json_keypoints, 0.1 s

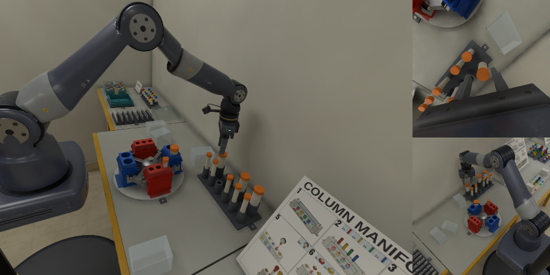R 636 -80 949, 0 0 -100, 50 86 0, 45. Base. Camera 195 -583 1363, 50 70 -50, 85 -50 15
{"arm": {"points": [636.3, -80.2, 1069.3, 619.6, -108.5, 949.3, 652.5, -52.0, 949.2]}, "base": [0.0, 0.0, 0.000]}

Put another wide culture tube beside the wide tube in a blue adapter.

{"arm": {"points": [644.7, -84.7, 1064.1, 628.6, -113.3, 944.1, 661.5, -56.8, 944.1]}, "base": [0.0, 0.1, 0.000]}
